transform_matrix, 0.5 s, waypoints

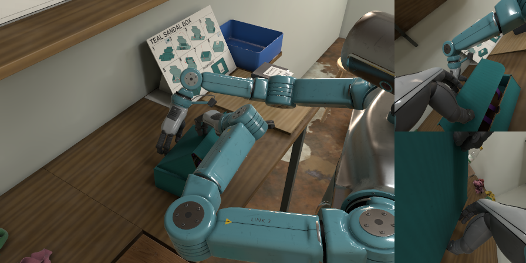R 620 -107 70, 14 -1 -99, 10 100 0, 56, tips 15 11 124, 21 82 126, 4 82 125. L 467 -65 179, 24 -14 -96, -83 48 -27, 56, tips 15 -11 124, 20 -82 125, 4 -82 125. Base. Camera 163 681 853, 33 -71 -62, -91 -42 -1
right matrix: -0.985 0.098 0.139 0.620 0.098 0.995 -0.009 -0.107 -0.139 0.005 -0.990 0.070; gripper: 0.056; thumb: 0.015 0.011 0.124; index: 0.021 0.082 0.126; middle: 0.004 0.082 0.125
left matrix: -0.499 -0.834 0.237 0.467 -0.867 0.480 -0.135 -0.065 -0.001 -0.273 -0.962 0.179; gripper: 0.056; thumb: 0.015 -0.011 0.124; index: 0.020 -0.082 0.125; middle: 0.004 -0.082 0.125
base: 0.000 0.000 0.000

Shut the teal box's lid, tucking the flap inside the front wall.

right matrix: -0.985 0.099 0.140 0.620 0.097 0.995 -0.015 -0.108 -0.141 -0.001 -0.990 0.071; middle: 0.004 0.082 0.126
left matrix: -0.505 -0.822 0.261 0.486 -0.863 0.482 -0.152 -0.067 -0.001 -0.302 -0.953 0.147; thumb: 0.015 -0.012 0.124; index: 0.021 -0.082 0.126
